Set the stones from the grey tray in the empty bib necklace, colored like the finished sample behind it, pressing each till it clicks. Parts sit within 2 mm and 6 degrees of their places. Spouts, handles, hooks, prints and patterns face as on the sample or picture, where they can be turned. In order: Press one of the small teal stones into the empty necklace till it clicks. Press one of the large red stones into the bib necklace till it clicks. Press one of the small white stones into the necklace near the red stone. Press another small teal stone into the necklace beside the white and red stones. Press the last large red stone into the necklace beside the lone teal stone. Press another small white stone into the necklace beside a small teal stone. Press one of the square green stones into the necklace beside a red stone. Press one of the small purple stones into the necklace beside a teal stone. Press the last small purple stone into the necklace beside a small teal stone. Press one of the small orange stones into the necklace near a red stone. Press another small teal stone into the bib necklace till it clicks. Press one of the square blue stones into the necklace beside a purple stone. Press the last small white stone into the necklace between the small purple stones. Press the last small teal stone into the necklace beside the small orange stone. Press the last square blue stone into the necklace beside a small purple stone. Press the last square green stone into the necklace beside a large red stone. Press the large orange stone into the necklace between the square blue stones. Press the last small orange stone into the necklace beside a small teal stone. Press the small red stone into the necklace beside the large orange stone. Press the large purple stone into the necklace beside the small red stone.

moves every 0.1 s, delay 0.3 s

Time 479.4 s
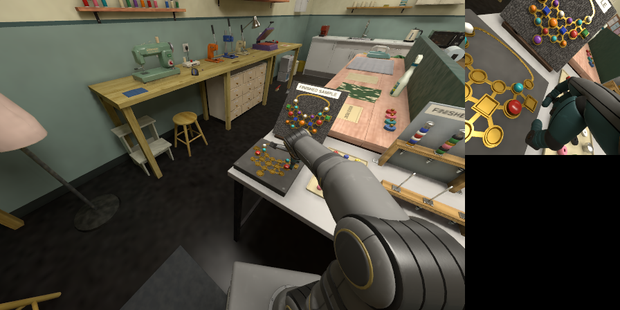C542 R568611357500600500572500570014t514521590i514558592m506536560e547548254 E508542

R521486471499503500500
R516489478499503500500
R509494487
R504498493
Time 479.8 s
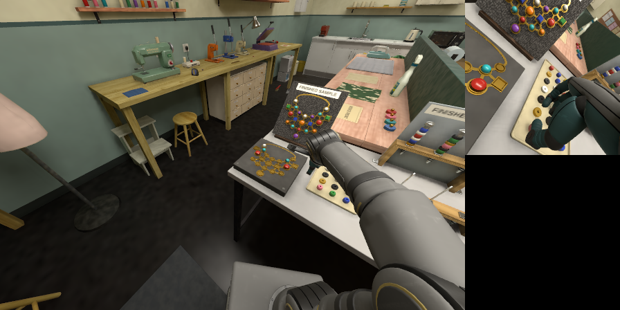C542 R578604344500600501575499567014t514521590i514558591m506537562e550548242 E508542

hold
hold
R500501499
hold
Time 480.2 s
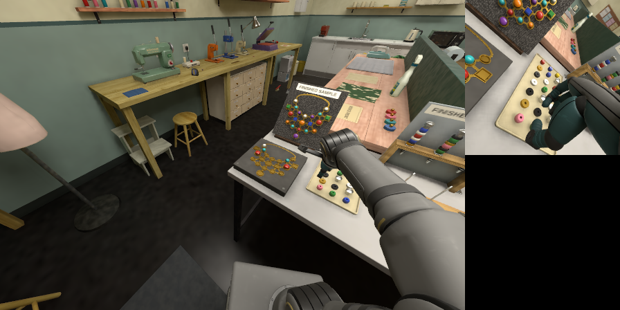C542 R582601339500600500576500565014t514521590i514558591m506537562e550548240 E508542

hold
R500501499
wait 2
B500498499
B499493494
B498486487
B497478480
B496470474
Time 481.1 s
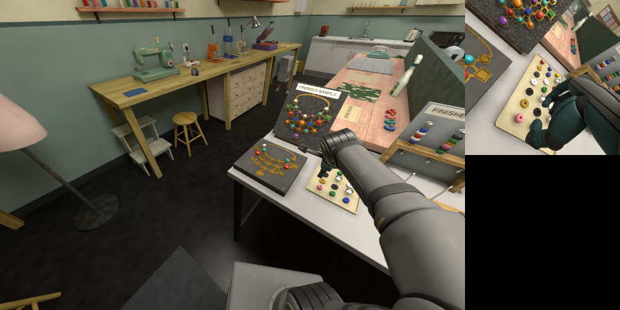C542 R582601340500600500576500565014t514521590i514558591m506537562e551548240 E508542

B494463468
B493457462
B492451457
B491446452
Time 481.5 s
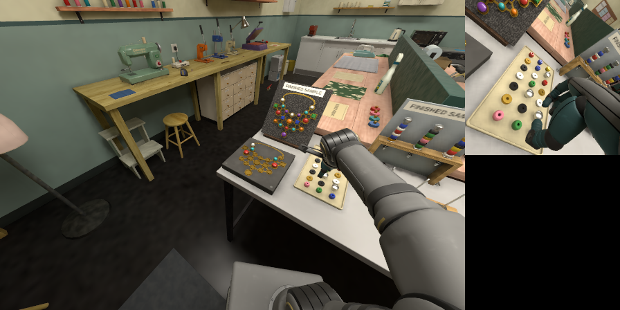C543 R582601340500600500576500565014t514521590i514558591m506537562e551548240 E508542

B490441448
B489437444
B488434442
B487432439
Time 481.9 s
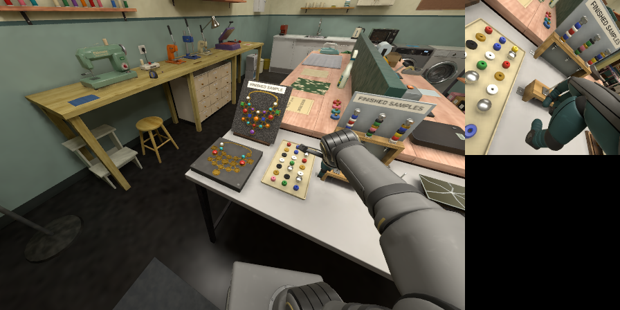C542 R582601340500600500576500565014t514521590i514558591m506537562e554548239 E508542

B487430438
B487429437
B487429437
B487430438
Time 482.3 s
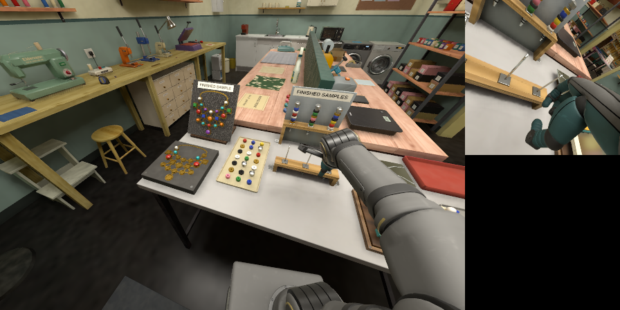C542 R582601340500600500576500565014t514521590i514558591m506537562e554548239 E508542

B487432439
B488434441
B489437444
B490442448
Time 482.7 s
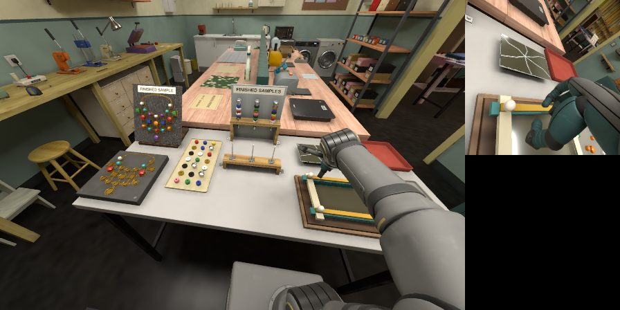C542 R582601340500600500576500565014t514521590i514558591m506537562e550548240 E508542

B491447453
B492452458
B493457463
B494464468
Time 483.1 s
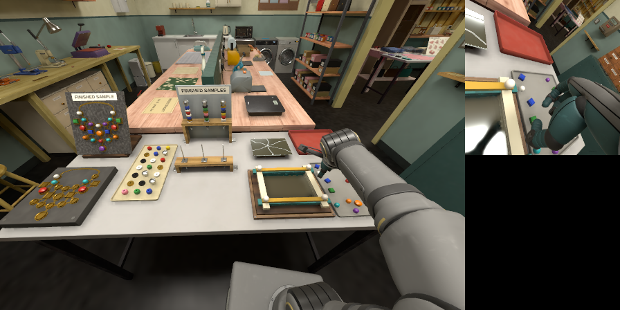C542 R582601340500600500576500565014t514521590i514558591m506537562e550548240 E508542

B496471474
B497479481
B498486488
B499493494
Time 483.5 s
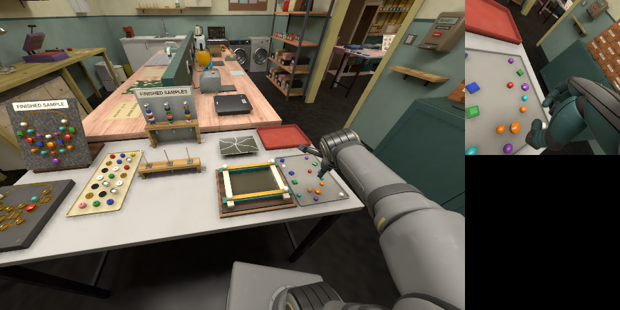C542 R582601340500600500576500565014t514521590i514558591m506537562e551548240 E508542

hold
hold
hold
hold
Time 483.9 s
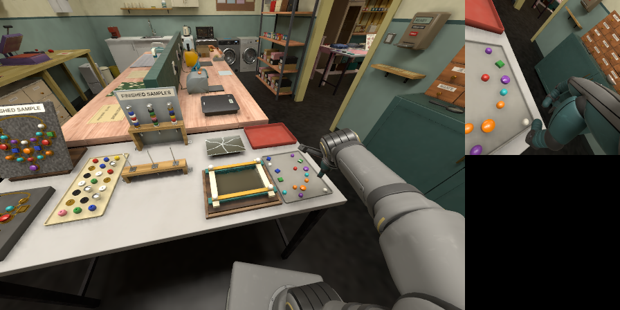C542 R582601340500600500576500565014t514521590i514558591m506537562e550548240 E508542

R505508498
R510516499500501500500
R516525499500502500500
R520530499500502500500
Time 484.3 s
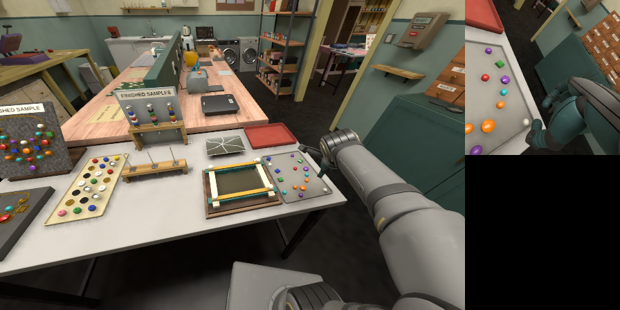C542 R582602340500600500576500565014t514521590i514558591m506537562e550548240 E508542

R523533499501502500500
R522534499501502500500
R517531499501503500500
R512527499500503500500
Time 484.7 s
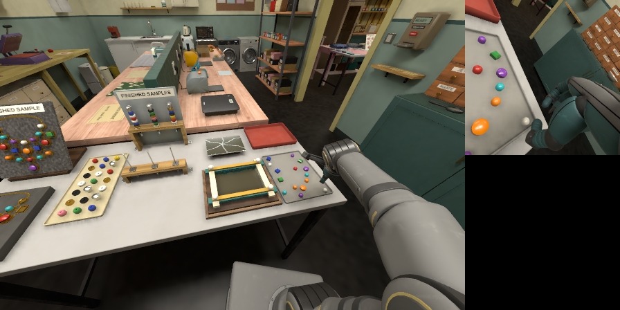C542 R590614340500600500578500563014t514521590i514558591m506537562e550548244 E508542

R507519498
R503512498500501500500
hold
R500502499
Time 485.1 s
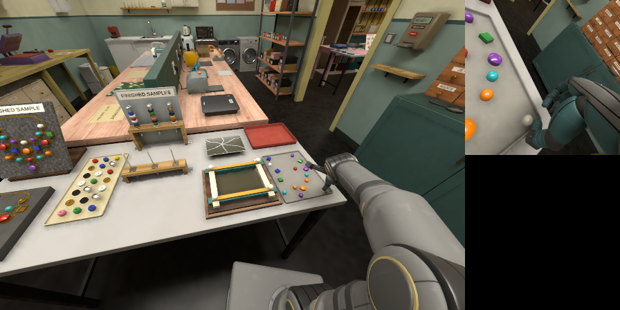C542 R594623340500600500580500561014t514521590i514558591m506537562e549547250 E508542

hold
hold
hold
hold
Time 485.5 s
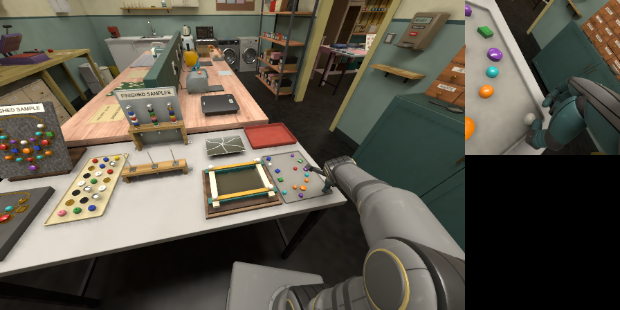C542 R595624340500600500580500560014t514521590i514558591m506537562e549548251 E508542

hold
hold
R500500497
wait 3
R498506499
R497511499
R498513499
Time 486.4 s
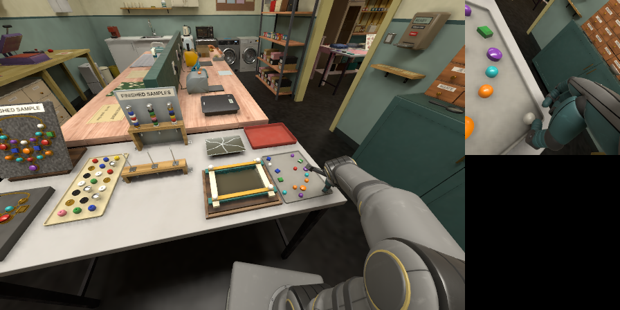C542 R595624340500600500580500560014t514521590i514558591m506537562e549548251 E508542

R499511498t500502500i500498500
R500507498t501504500i501495500
R500504498t501504500
Rt500503500i500495500
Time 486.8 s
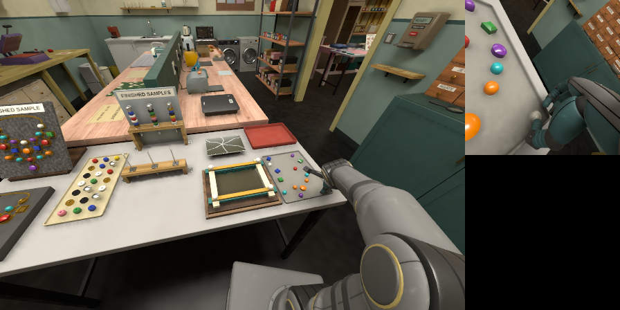C542 R594628340500600500580500560013t514521590i514557591m506537562e549548252 E508542

Rt500502500i500496500
Rt500502500i500496500
Rt500502500i500495500
Rt500500499i500499499
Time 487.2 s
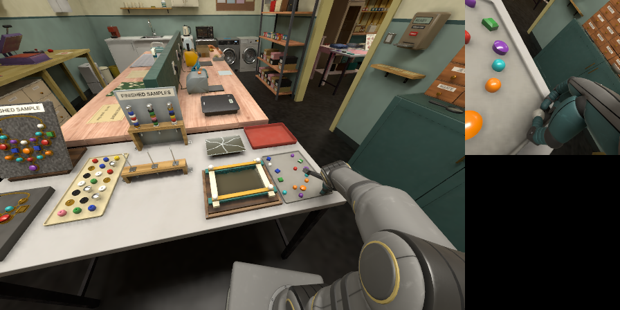C542 R594628340500600500580500560006t514525590i515551591m506537562e549548253 E508542

Rt500502498i500497498m500500499
R499498498m500500498
R499493498t501504499i501496499m500500497
R497484498500498500500t501505499i501495498
R495475498500496500500m500500497
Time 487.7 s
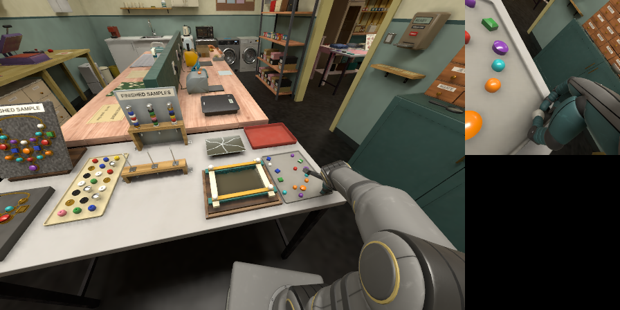C542 R594628340500600500580500560005t514526590i515550591m506537561e549548253 E508542

R488466496500495500500t501507497i501494497
R481460495500495500500
R475459494500495500500t501508496i501492496m500500498
R474463494500495500500
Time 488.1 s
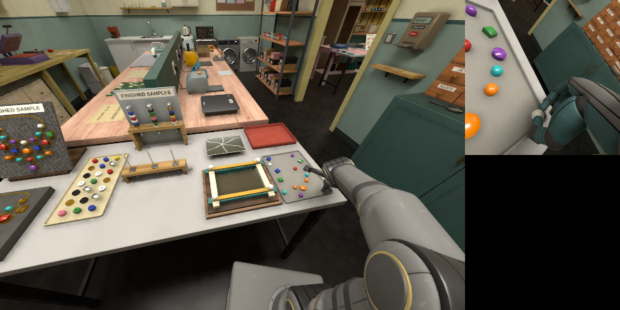C542 R593621340500600500578500563005t515526591i515549592m506537558e549548247 E508542

R478469495500495500500t501510496i502491496m500500498
R484476496500496500500
R491486497m500500498
R496494497500499501500
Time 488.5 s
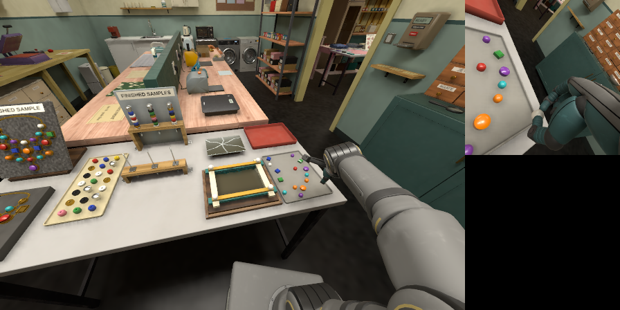C542 R584606338500600500574499568005t515526591i515549592m506537556e550549239 E508542

hold
Ri501491495m500501499
hold
R500501499 B500502501
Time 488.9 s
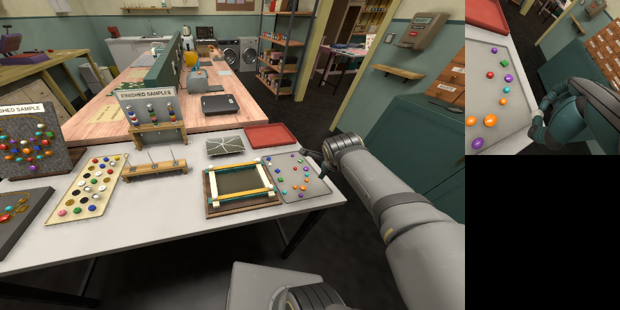C542 R581601338500600500571500570004t515526591i516549592m506537554e550549237 E508542

B501507506
B502514512
B503522519
B503529525
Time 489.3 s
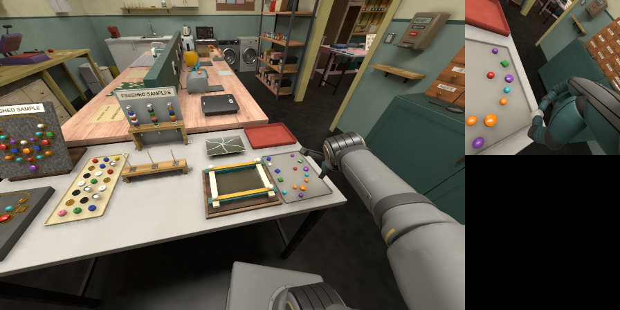C542 R581601338500600500571500570005t515526591i516549592m506538553e549549237 E508542

B504536531
B505543536
B505549541
B505554546
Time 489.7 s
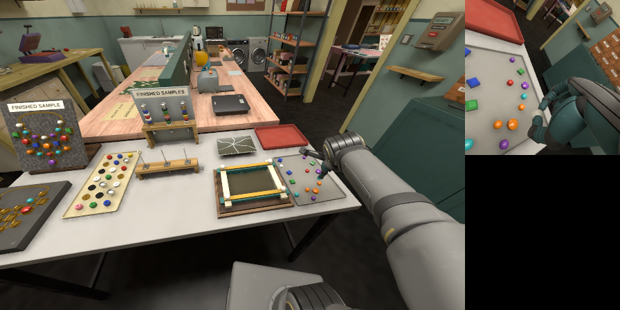C542 R581601338500600500571500570005t515526591i516549592m506538553e548549238 E508542

B505559550
B506563553
B506566556
B506569559
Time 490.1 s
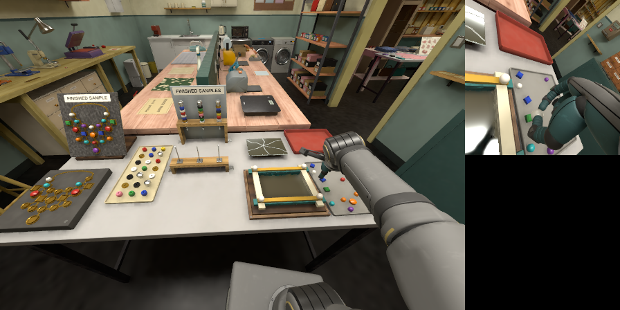C542 R581601338500600500571500570005t515526591i516549592m506538553e550549237 E508542

B506571561
B506572561
B506572561
B506571561
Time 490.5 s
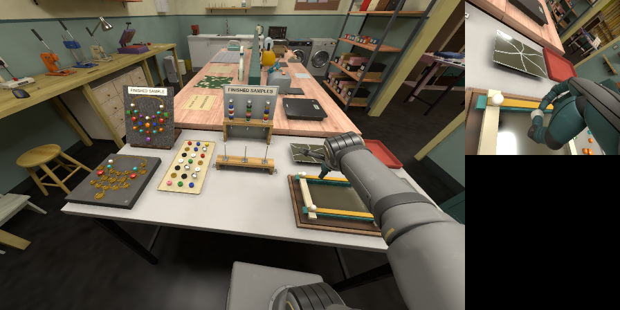C542 R581601338500600500571500570005t515526591i516549592m506538553e550549237 E508542

B506570560
B506568557
B506565554
B505561552
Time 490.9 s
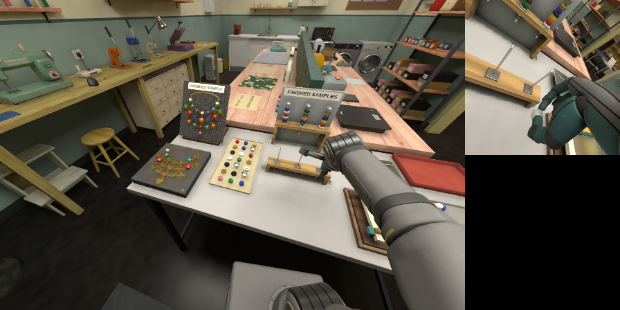C542 R581601338500600500571500570005t515526591i516549592m506538553e547549238 E508542

B505556548
B505551543
B505545538
R501501498 B504539534
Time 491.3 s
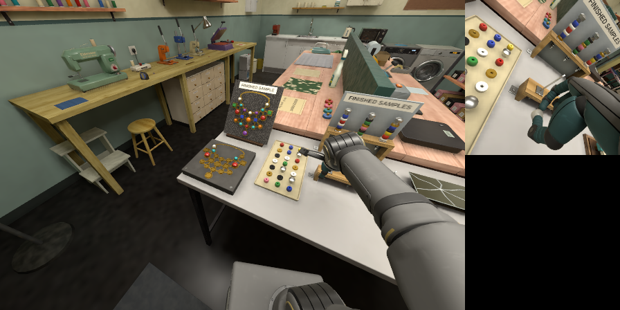C543 R581601338500600500571500570005t515526591i516549592m506538553e548549238 E508542

B503532528
B503525521
B502517515
B501510509
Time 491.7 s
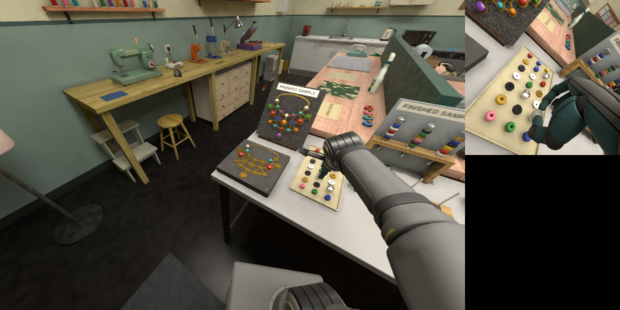C542 R581601338500600500571500570005t515526591i516549592m506538553e551549237 E508542

Rt502509496
hold
hold
hold
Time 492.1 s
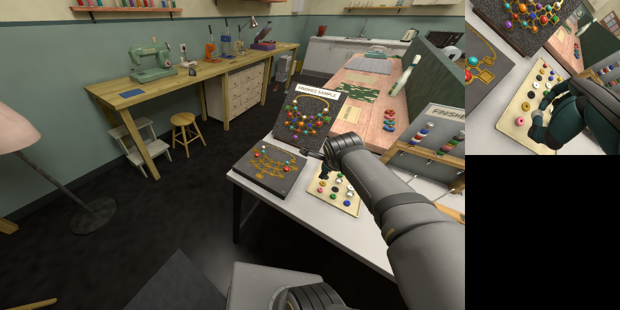C542 R581601338500600500571500570005t515526591i516549592m506538553e551549237 E508542

hold
R498504507500499500500
R495508518500498500500
R492513530500497500500
R490515538500496500500
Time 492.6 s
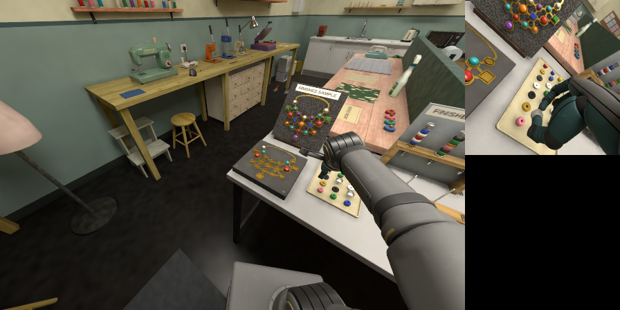C542 R581601339500600500571500570005t516526591i517549592m506538553e550549238 E508542

R488516544500496500500
R488517547501496500500
R488518547501496500500
R488518544501496500500
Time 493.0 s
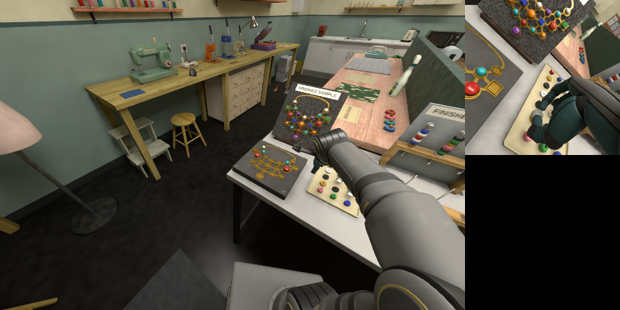C542 R578606350500600500568500573005t516526591i517549592m506538553e548547252 E508542

R490517536501496500500
R492516527501496500500
R496512516501496500500
R498509508501497500500
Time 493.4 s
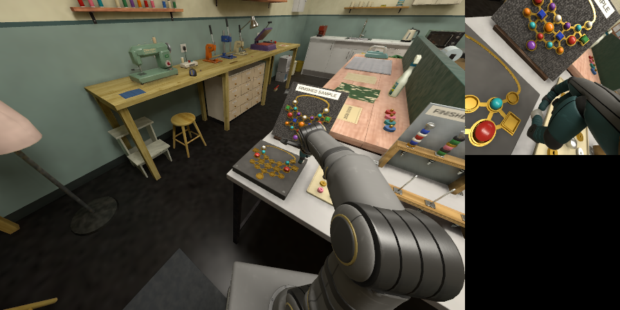C542 R573613370500600499564500577005t516526591i517549592m506538553e545550269 E508542

R499504502
hold
R500501499
hold
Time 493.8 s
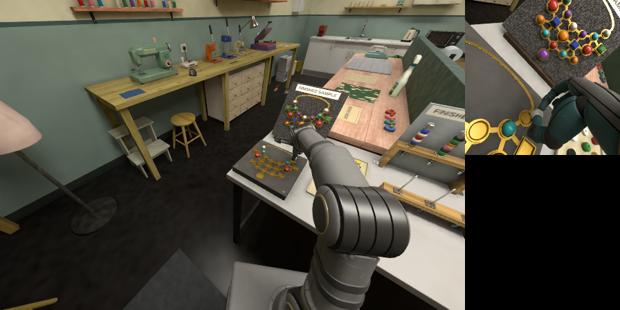C542 R571616375500600500561500579005t516526591i517549592m506538553e545552273 E508542

hold
R501505497t502515493i502486491m500500501
R501510497t503521487i503481485
R500512497t503522486i504480485
R500509498t503524485i505480485m500500499
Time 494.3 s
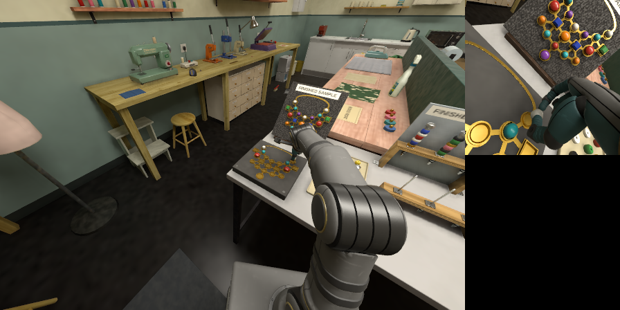C542 R571617375500600500561500579005t516526591i516549592m506538553e545552274 E508542

R500508498
R500509498t502524484
R500512498
R500516498
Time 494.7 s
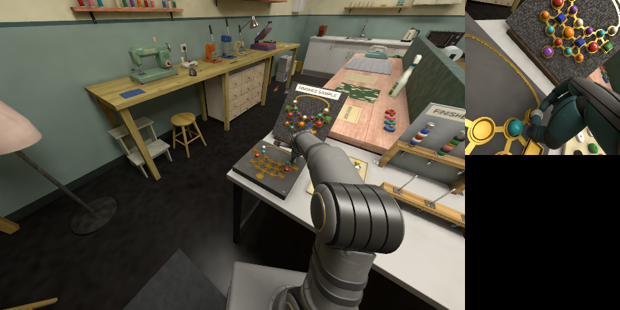C542 R571620375500600500561500579005t517526592i515548592m506538553e544552274 E508542

R500517498
hold
Rt501524486
hold
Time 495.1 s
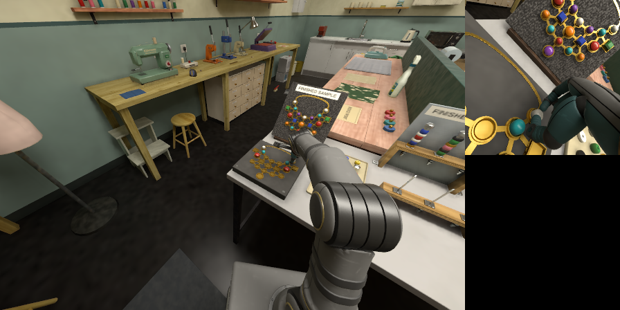C542 R572622376500600502561499579005t517525591i515549591m506538553e544552276 E508542

hold
R500508498t500513495i502489495
R500502498t500500501i500499500
R500500498t500499500i500501500
R500498498t500498500i500502500
R500495498t500497500i500503500
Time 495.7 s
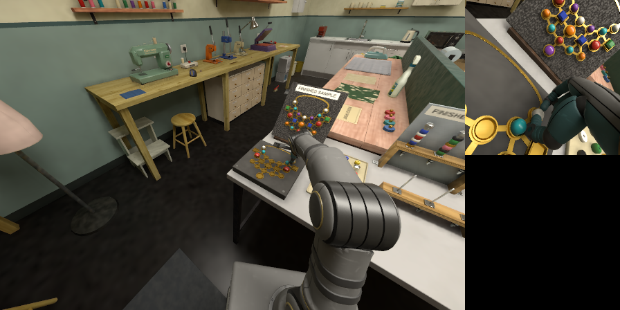C542 R572622375500600501561499579006t517525591i515549591m506538553e545552276 E508542

R500490498t500497500i500503500
R501482498500501500500t498497500i499506501m500499504
R503473499500503500500i499506501m500500505
R506461501500504500500m500500505
